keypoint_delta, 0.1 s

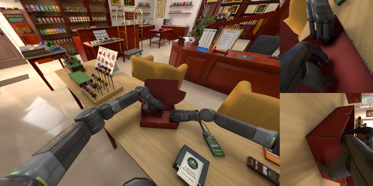R 250 570 402, -3 78 63, -99 4 -10, 9, tips 15 36 124, 20 61 126, 4 58 124, -13 56 121, -27 58 109. L 118 549 421, 2 100 -1, -100 2 -1, 31, tips 15 -24 124, 21 -70 125, 4 -70 125, -13 -70 122, -28 -72 109. Base. Head 2 38. Camera 1399, 0 64 77, 100 0 0

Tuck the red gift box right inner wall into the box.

R501483508515514482482512481t500489500i500509500m500511501r500512500l499511501 L503525505491499504500501499t500500500m500500500l500500500 B500500500
